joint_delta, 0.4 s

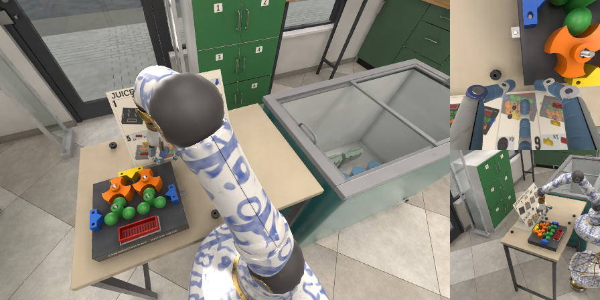R joints -33 29 -18 98 11 56 -46, 504 159 105, -1 1 -100, 55 84 0, 37, tips 0 -27 146, 22 13 146, -22 13 146. Torso joints 524. Base. Head -21 51. Camera 11 125 693, 59 -22 -78, -35 -94 0

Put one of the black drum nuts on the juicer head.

R635512568575471401126505t500498501i503501501m497501501 B500500500
